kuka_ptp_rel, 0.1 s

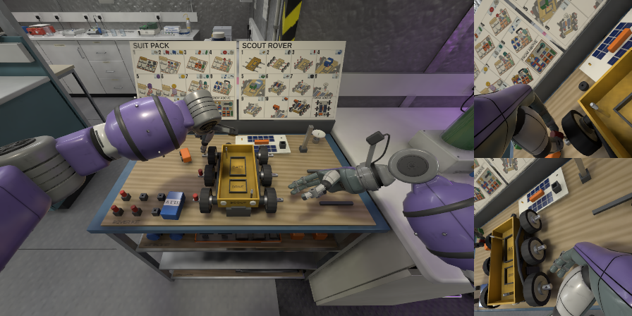R joints 35 46 -5 111 88 -81 69, 421 -164 946, -30 90 -32, 71 -2 -70, 76, tips 15 1 124, 24 92 125, 6 92 126, -10 41 66. L joints 97 28 -77 92 35 -87 55, 606 113 940, 0 26 -96, -100 1 0, 2, tips 15 -34 124, 16 -57 126, 7 -45 62, -10 -43 55. Torso joints 437. Base. Head 0 45. Camera 166 0 1323, 71 0 -70, 0 -100 0

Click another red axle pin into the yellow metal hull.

R: GRIP(76.0)
L: PTP_REL {A1 -0.14, A2 -0.16, A3 -0.06, A4 -0.26, A5 -0.16, A6 0.18, A7 0.02}
L: GRIP(0.0)
